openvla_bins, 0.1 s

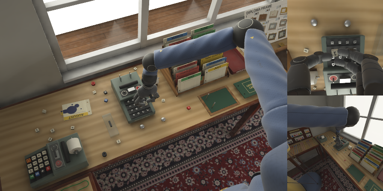R 9 41 1461, -8 52 85, -94 23 -23, 8, tips 0 -19 159, 15 15 161, -15 8 159. Base. Camera 1357, 3 -54 -84

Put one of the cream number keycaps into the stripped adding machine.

112 133 126 128 129 131 0 128 128 128 128 128 128 128 128 128 128 128 128
